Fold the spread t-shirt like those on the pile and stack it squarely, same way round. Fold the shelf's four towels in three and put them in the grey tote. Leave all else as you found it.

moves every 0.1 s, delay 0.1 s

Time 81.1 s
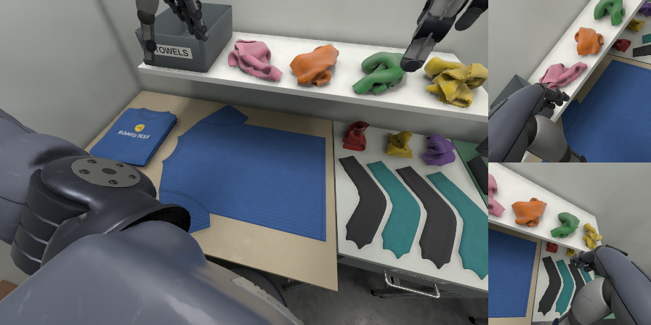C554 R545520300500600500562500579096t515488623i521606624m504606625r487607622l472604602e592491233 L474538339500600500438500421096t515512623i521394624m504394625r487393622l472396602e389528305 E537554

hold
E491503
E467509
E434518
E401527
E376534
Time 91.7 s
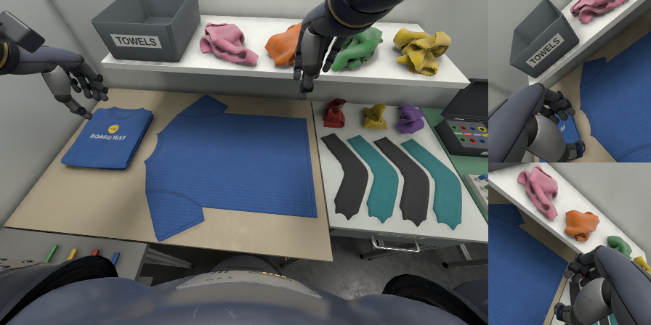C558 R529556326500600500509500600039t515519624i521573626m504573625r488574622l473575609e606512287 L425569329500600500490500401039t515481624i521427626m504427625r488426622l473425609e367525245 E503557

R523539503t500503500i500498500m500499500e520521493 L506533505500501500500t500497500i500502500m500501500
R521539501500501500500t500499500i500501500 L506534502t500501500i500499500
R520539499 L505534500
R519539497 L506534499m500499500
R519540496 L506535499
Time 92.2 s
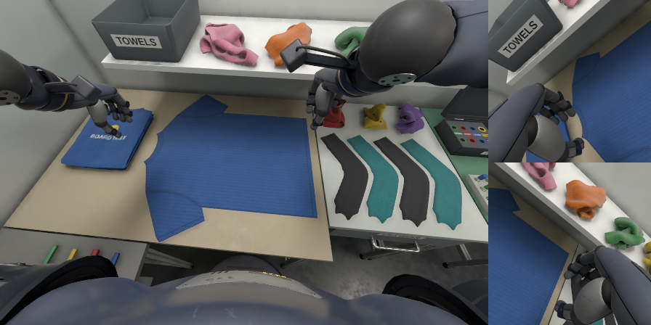C558 R541577326500600500511500599035t515522624i521572625m504572625r488573622l473575609e617525284 L428588331500600500489500401035t515478624i521428625m504428625r488427622l473425609e367528251 E503557

R518541496 L507535498
R517542495e513521490 L507535498
R516542493 L506535496
R516542491 L506536495
R515542490 L507536494
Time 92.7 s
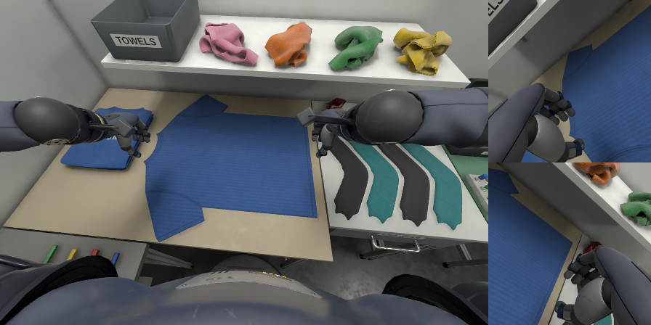C558 R550598324500600500511500599036t515521624i521572625m504572625r488573622l473575609e625537279 L431605330500600500489500401036t515479624i521428625m504428625r488427622l473425609e367532259 E503557

R515543490 L507536493
R514544489 L507536492
R512544487e507520491 L507537490
R511545485 L506538487500501500500
R510544484 L506537486e508514523
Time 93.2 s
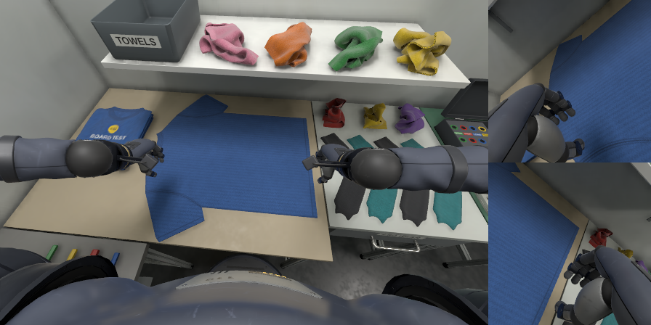C558 R558624317500600500511500599036t515521624i521572625m504572625r488573622l473575609e630551273 L435627325500600500489500401036t515479624i521428625m504427625r488427622l473425609e369537270 E503557

R509541484 L506534485e510508526
R508536486 L506530485e514504529
R505527489 L505523488e515497529
R503517493 L503515492e516494526
R501508497e500507498 Le511494516
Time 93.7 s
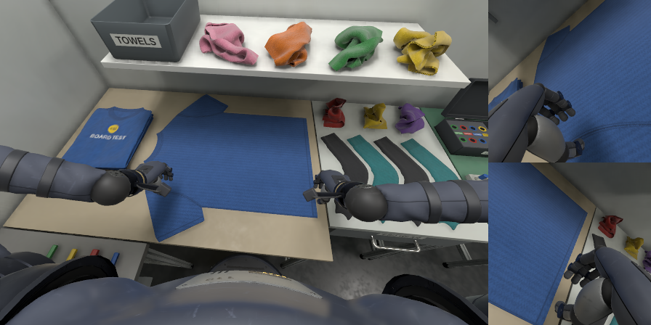C558 R562643309500600500511500599036t515521624i521572625m504572625r488573622l473575609e632561269 L438643318500600500489500401036t515479624i521428625m504427625r488427622l473425609e375540284 E503557

R500503499 L499502498
hold
hold
hold
hold
R500500500 Le504498504
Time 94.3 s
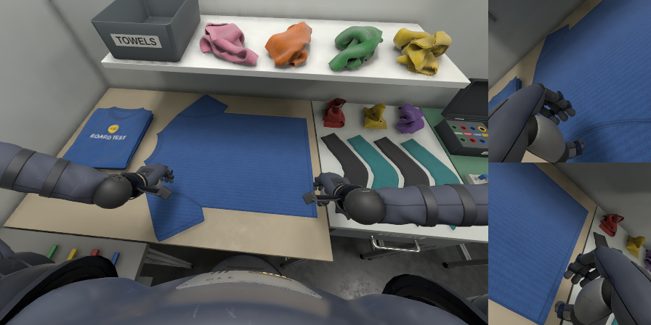C558 R562644309500600500511500599036t515521624i521572625m504572625r488573622l473575609e632563268 L438644317500600500489500401036t515479624i521428625m504427625r488427622l473425609e378539288 E503557

L500500500e509492511
Le515486518
Re498497502 Le520484523
Le522484523
R500500500 L500500500e518488517
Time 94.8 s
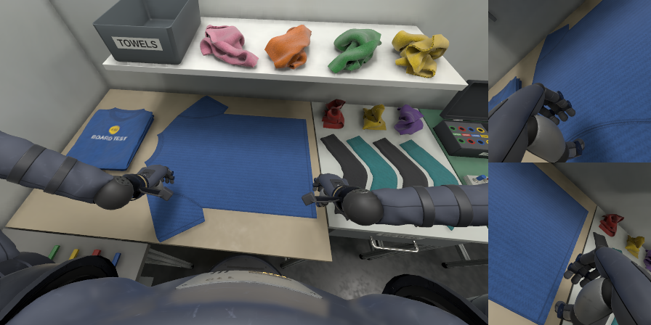C558 R562646309500600500511500599036t515521624i521572625m504572625r488573622l473575609e631564269 L438646318500600500489500401036t515479624i521428625m504427625r488427622l473425609e384536294 E503557

Le509494508
hold
hold
hold
hold
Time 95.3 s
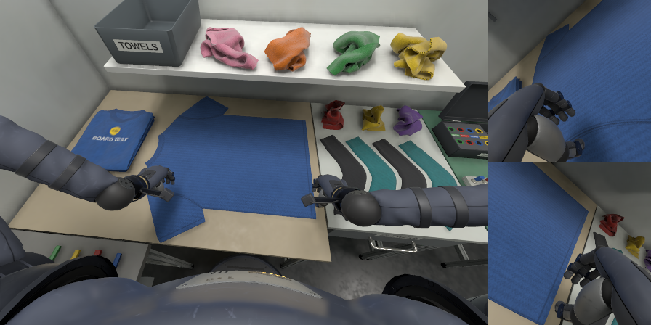C558 R562647309500600500511500599036t515521624i521572625m504572625r488573622l473575609e631564269 L438647318500600500489500401036t515479624i521428625m504427625r488427622l473425609e389534299 E503557

R500499500 L501499500
R500494500e499494501 L500494500e500495500
R500487500e499486501 L500487500e500487500
R500480500e500480501 L500480500e500480500
R500475499e501478499 L500475500e499475498
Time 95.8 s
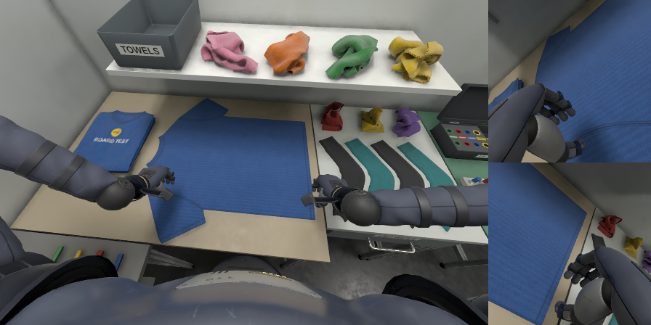C558 R562647309500600500511500599036t515521624i521572625m504572625r488573622l473575609e631564269 L438647318500600500489500401036t515479624i521428625m504427625r488427622l473425609e389534299 E503557

R501475499e501478498 L500475499e499475498
R500478500e500480500 L500478499e500479499
R500481500e500482501 L500481500e500481500
R500483500e499484501 L500484501e500483501
R500484500e500484500 L500484500e500484501
